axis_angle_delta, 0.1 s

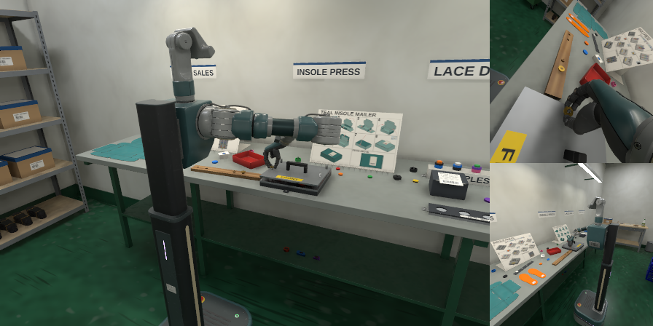R 448 -162 66, 0 0 -100, 16 99 0, 14, tips 15 31 124, 24 61 125, 6 61 125, -10 42 56, -22 42 51. Base. Camera -795 -733 603, 81 47 -35, 49 -87 -4

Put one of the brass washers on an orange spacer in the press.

position: 0.0 0.0 -0.6; gripper: 0.0; thumb: 0.0 0.4 -0.1; index: -0.1 -0.3 -0.1; middle: 0.0 -0.2 -0.1; ring: 0.0 0.0 0.0; little: 0.1 -0.1 0.1
base: 0.0 0.0 0.0
